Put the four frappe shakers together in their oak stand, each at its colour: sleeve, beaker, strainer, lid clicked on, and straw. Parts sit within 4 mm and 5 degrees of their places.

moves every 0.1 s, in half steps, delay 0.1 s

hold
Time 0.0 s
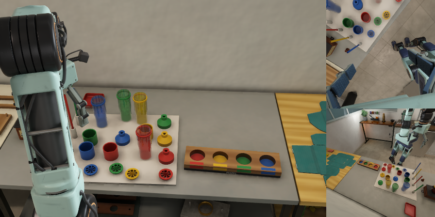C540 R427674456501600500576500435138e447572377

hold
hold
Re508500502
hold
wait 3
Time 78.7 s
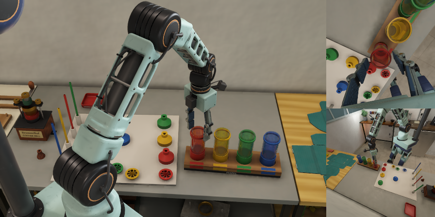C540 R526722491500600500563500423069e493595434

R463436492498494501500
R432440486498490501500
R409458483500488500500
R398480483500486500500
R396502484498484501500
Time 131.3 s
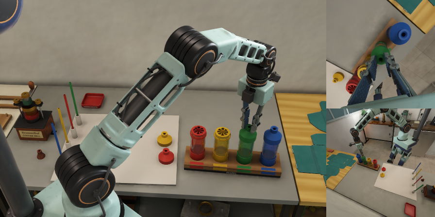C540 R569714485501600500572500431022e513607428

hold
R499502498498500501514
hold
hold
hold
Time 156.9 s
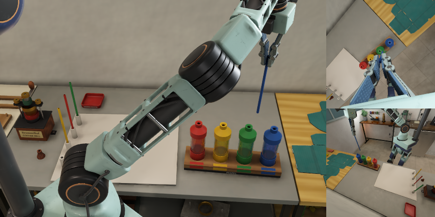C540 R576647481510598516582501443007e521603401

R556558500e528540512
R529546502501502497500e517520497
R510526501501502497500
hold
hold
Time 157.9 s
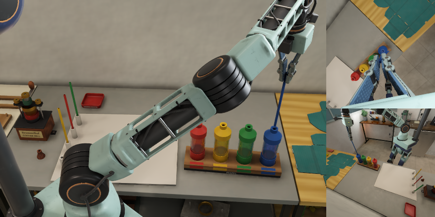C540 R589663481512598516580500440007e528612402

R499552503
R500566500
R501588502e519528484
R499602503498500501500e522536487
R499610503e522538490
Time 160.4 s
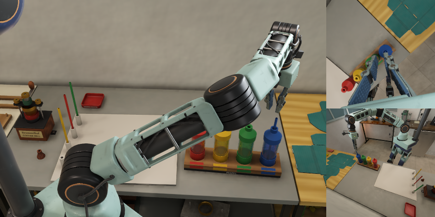C540 R582686484511598515581500442019e530614397

R399468533498494501500
R393482535497494502500e477468509
R393490535498494504500e482478513
R394498536498492504500e481480518
R394500536498492504500e479482524
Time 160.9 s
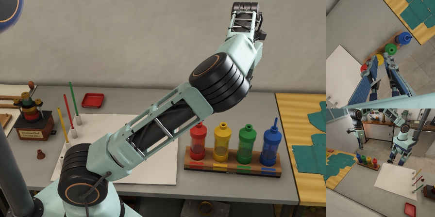C540 R554680493509599513584499447019e523605400

R393502535498492504500e481484527
R393504535497492502500e481486532
R394504536497492502500e480490537
R392504537498490504500e479492543
R393504535498490504500e477492544
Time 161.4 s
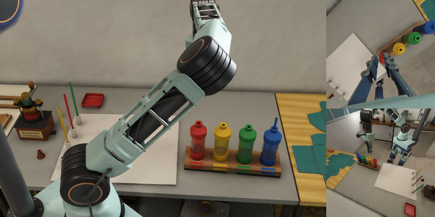C540 R524681503507599511588499453019e517601410

R395504534497492502500e477496548
R391504536497492502500e476500554
R392504537498490504500e474502555
R396502535498490504500e469504555
R395500534497490502500e467506559
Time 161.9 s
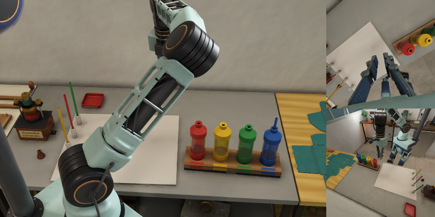C540 R495682513504600509592500461019e510601424

R391498536497490502500e464508561
R394498536497492502500e459510561
R396498535497492502500e455512561
R394494536498490501500e450514561
R391494536498490501500e445518560
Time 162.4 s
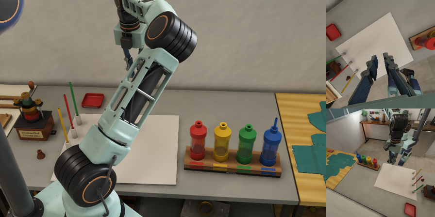C540 R466681523502600505595500469019e498604441

R395496534498492501500e442520559
R394496536498492501500
R396498535498492501500
R393504535498494501500
R391508536498494501500e418538554
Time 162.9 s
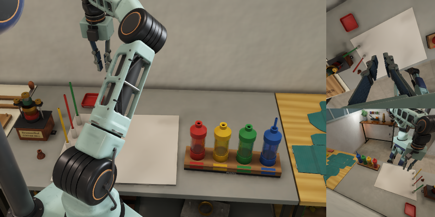C540 R437680533501600503597500477019e478610457

R397518537498492501500e418546550
R400532535498492501500e414550543
R410550532e420552537
R421564527501496502500
R451564519501496502500
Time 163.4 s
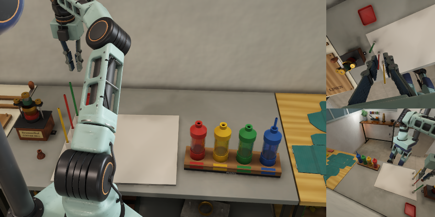C540 R410689542501600500598499482019e455625469

R476554510
R493528504
hold
hold
R500500500
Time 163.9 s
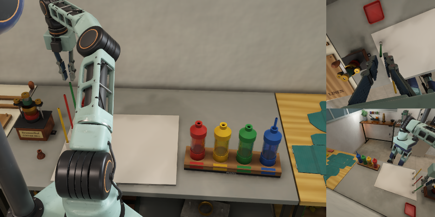C540 R405698544500600500599500483019e453628471

R500504500
R502528499
R501550497
R499554498
R500542500
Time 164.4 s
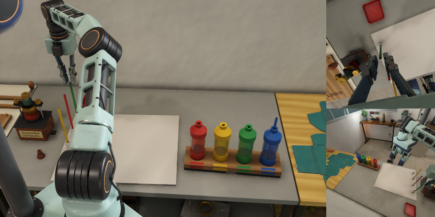C540 R405705544500600500599500483019e454631472

R500522500
hold
hold
hold
R500500500500500500488
hold
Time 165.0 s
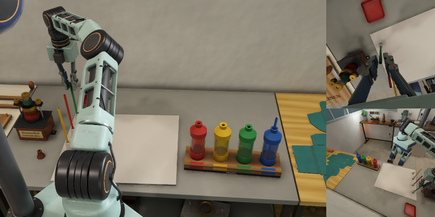C540 R405709544500600501599500483019e455632472

hold
hold
hold
hold
R500488500500500500497
R500468500e497494499
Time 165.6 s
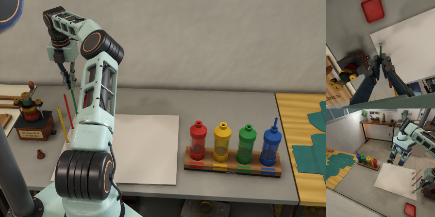C540 R405709544500600501599500483007e455632472

R500440500e494486497
R503416501
R510402497
R527406491499502498500
R551418484499504498500
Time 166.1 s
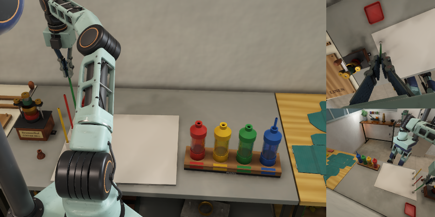C540 R406689543500600501599500483006e454623469

R572430477498504501500
R584442470498506501500e574454468
R590450468500506500500e578458464
R592458467500506500500e578462459
R594464466497506499500
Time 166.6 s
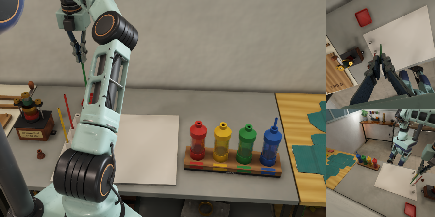C540 R425674537500600501598500479006e469613461

R598470466497508499500
R598474466498508501500
R600476465500508500500e562474448
R600480465499506498500e558480448
R598482466497508499500e550482450
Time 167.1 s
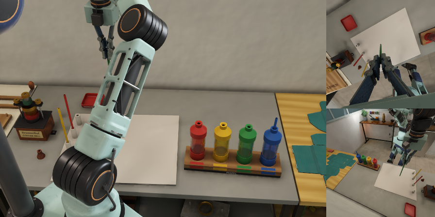C540 R454665526500600501596500472006e491602444

R598482466498508501500e544482449
R602482464498508501500e543486447
R599480463499508498500e538488450
R598480466499508498500e535490452
R600480465499508498500e531492454
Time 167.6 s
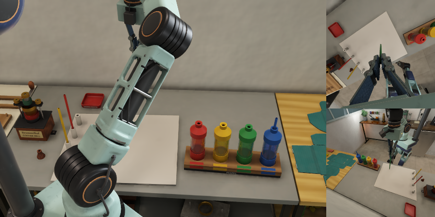C540 R481660516500600501594500465006e502598430

R598478466500508500500
R598476466500508500500
R597476464497508499500
R598476466497510499500e521504472
R598474466499510498500e523506473
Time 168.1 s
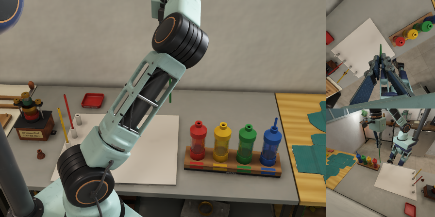C540 R508653506500600500591500458006e509597419

R600476465499508498500e521508476
R598476466499506498500
R601478467499506498500
R600482465500508500500
R598486466500506500500
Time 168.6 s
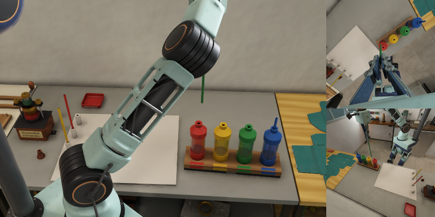C540 R535647497500600500587500451006e514599415

R600494465499506498500e522524499
R598508466501506497500e526528501
R595528468501506497500e527530498
R587548470499504498500
R564556479499504498500
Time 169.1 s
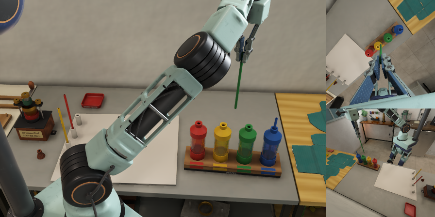C540 R561649487500600500584501446006e520607415

R539554487
R515536494
R503516498
hold
hold
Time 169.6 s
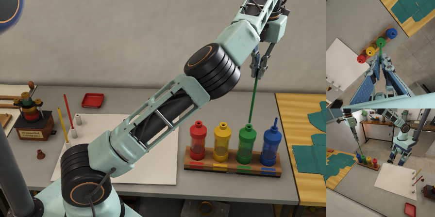C540 R568659484500600500584500445006e523610412

hold
hold
R500512500
R501524497
R501534497
R500540500
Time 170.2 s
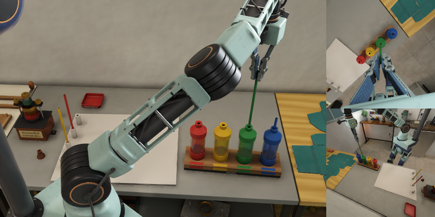C540 R569663484500600500584500445006e524610410

R499552503e515516486
R499566503e520522486
R501586502e522526487
R500604500498502501500e523532489
R500610500e523536491
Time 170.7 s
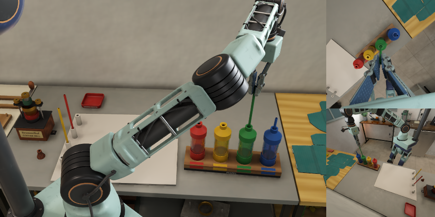C540 R569681484500600500584500445006e529616407

R501604502e520536495
R500586500e516530495
R500564500e512524497
R499542498
R500522500
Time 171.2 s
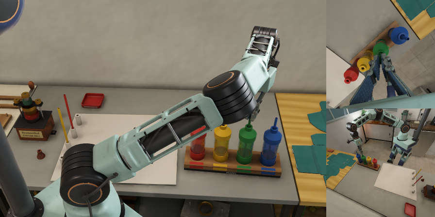C540 R569705485500600499583499445006e533624407

R500510500
hold
hold
hold
R500500500500500500513
hold
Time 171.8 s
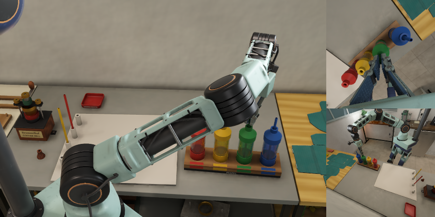C540 R569706485500600499583500445006e534624406

hold
hold
R500496500
R500478500
R500454500
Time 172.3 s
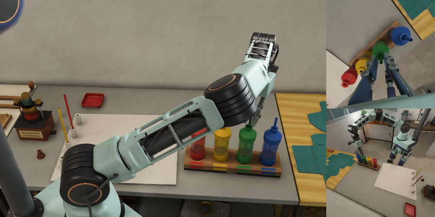C540 R569706485500600499583500445019e533623406

R492434502500498500500
R477424504501496502500e485468497
R450424506500496500500e482462489
R425432507500494500500
R407452510498494501500
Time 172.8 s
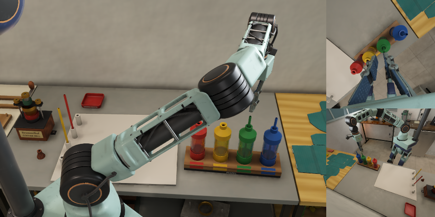C540 R563689485500600500584500446019e530616405

R396470512498494501500
R391484512499492503500e476466495
R389492512501492502500e479472496
R390496513501492502500e480476502
R388500514501490502500e478476510
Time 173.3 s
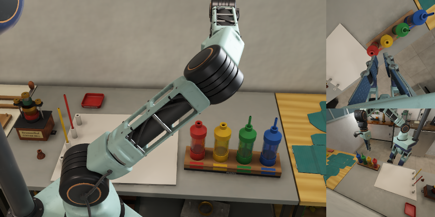C540 R533681489500600500588499453019e521603403

R387502513499490503500e479478515
R390502511498492501500e479482519
R390500513500490500500e476484523
R390500513501490502500e476486526
R389500512499490503500e474486531
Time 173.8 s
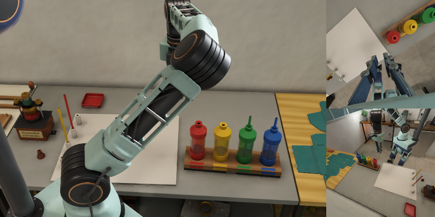C540 R502682493501600500592499461019e514598409

R390498513499490503500e472488535
R388496514501488502500e471490538
R389496512501488502500e469490539
R391494512500490500500e465492543
R391494512500490500500e463494547
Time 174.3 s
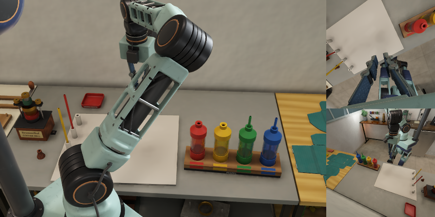C540 R472681497500600500596500471019e505594420

R391496512501490502500e461498548
R389496512501490502500e457500550
R389498512501490502500e454502552
R390500513501492502500e451506554
R391506512501492502500e447510556
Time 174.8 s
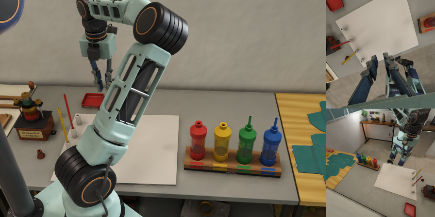C540 R441680500501600500598499480019e493595434

R393512511500492500500e445514557
R393520511500492500500
R396532512501492502500
R405552511501494502500
R422564509501494502500e453538550
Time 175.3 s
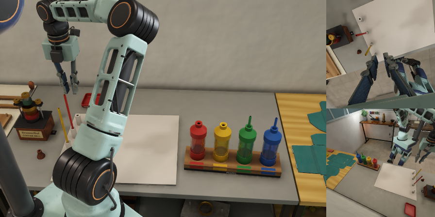C540 R412686504501600500599499487019e476600450

R447564505e472536539
R473552502501498502500
R491528501
hold
hold
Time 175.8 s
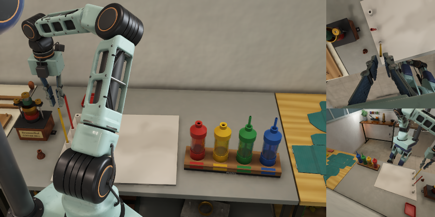C540 R402698505500600500599500489019e471606456

hold
R501528497
R501552497
R501554497
R502540499e503518512
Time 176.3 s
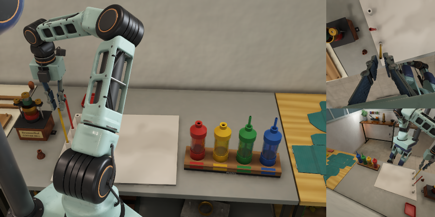C540 R402705505500600500599500489019e471609458

R502522499
R500508500
hold
hold
R501500502500500500487
hold
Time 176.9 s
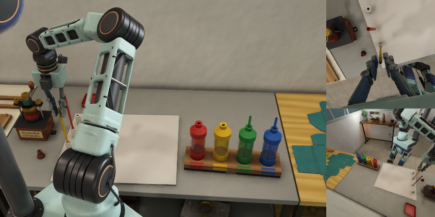C540 R402710505500600500599500489019e471610459

R500500500
hold
hold
hold
hold
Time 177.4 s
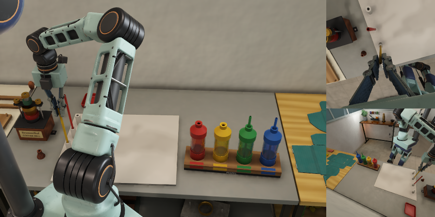C540 R403710505500600500599500489007e471610459

hold
R500488500
R500466500
R500438500
R500416500e505470476
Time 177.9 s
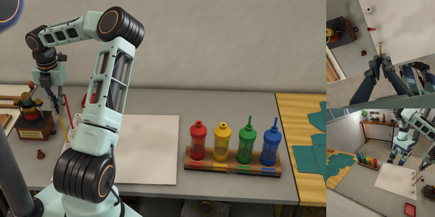C540 R403705505500600500599500489007e471607457

R512404500e512466470
R533402497500502500500e522462462
R556412493500506500500e535462452
R576424491500506500500e545464446
R592440491500506500500e550468443
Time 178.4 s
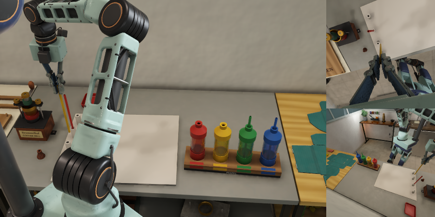C540 R409682504500600501599500487007e476599448

R600452488497508499500e552474442
R602462489497508499500e550480443
R607468489499508498500e549482441
R607472489499510498500e546486443
R606472487500510500500e541490444
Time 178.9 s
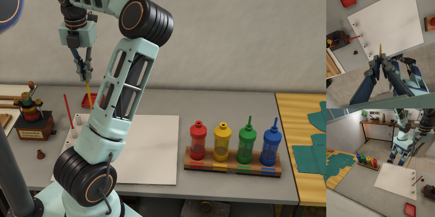C540 R439668500500600501598500480007e493591429

R607474489500510500500e540494445
R607476489499510498500e535498452
R607476489499510498500e531500454
R609474488499510498500e529502455
R609472488499510498500e526502462
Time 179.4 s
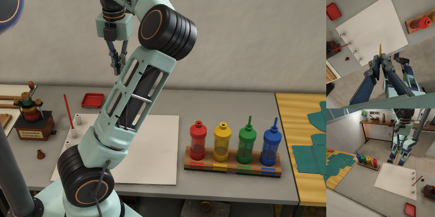C540 R468661496500600501596501470007e503590414

R605472490499510498500e522504466
R608472490499510498500e520506470
R607472489499510498500e518508476
R607470489499510498500e518508480
R605470490500508500500e518510487
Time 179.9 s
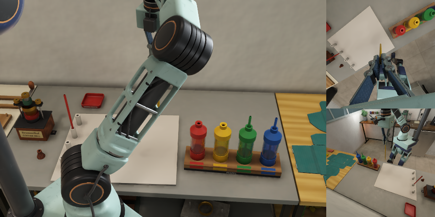C540 R498653493500600500592500461007e509592406

R607472489499508498500e518512492
R607476489499508498500e517514497
R608484490499508498500e520518502
R610496489501508497500e522522506
R605516490501508497500e525528504
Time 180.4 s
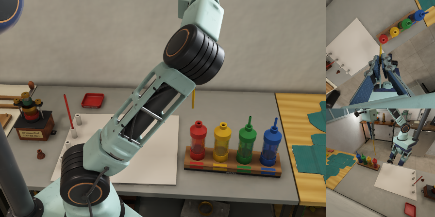C540 R524647490499600500589501455007e514596405

R595542489499506498500
R574556492499504498500
R545554497501504497500
R518538499
R504518500
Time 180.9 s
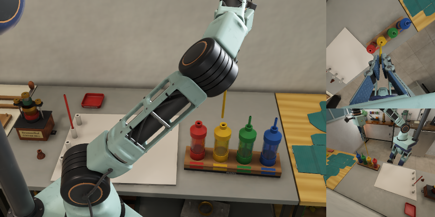C540 R547658487500600500587500450007e521604405

R500504500500500500500
hold
hold
R499510498
R499524498
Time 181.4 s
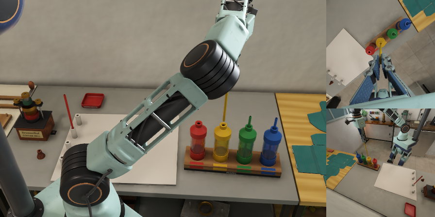C540 R547660487500600500587500450007e521604405

R501534497
R500538500e514514492
R500552500e518520492
R501568502e518522494
R501586502e520526498
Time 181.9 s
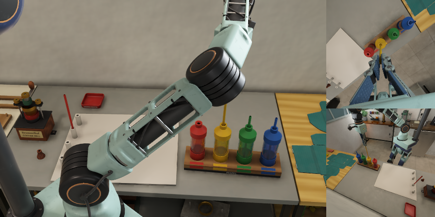C540 R547671487500600500587500450007e524607403

R499602503497500499500e523534500
R499606503e524536505
R499606503e522538506
R500586500e518532503
R500564500e514526501
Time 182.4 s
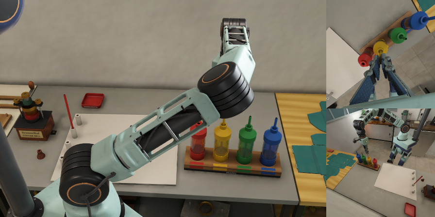C540 R547701488500600498587499450007e531618404

R500540500
R500524500
R499508498
R499502498
hold
